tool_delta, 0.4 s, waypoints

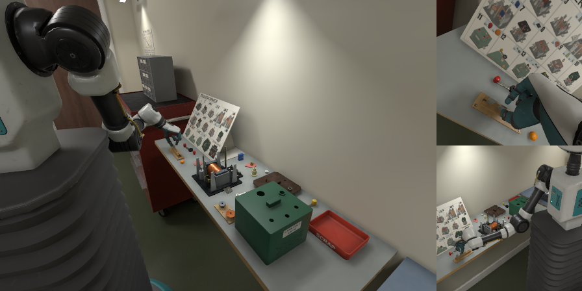R -253 474 993, -1 100 0, 86 0 52, 4, tips 15 33 124, 16 60 126, 7 44 74, -10 40 66, -22 39 60. Base. Camera 1333, -1 44 90, 100 3 0

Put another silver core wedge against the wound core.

R501500511500500500496t500508500i501491499m500500500r500500500l500500499 B500500500
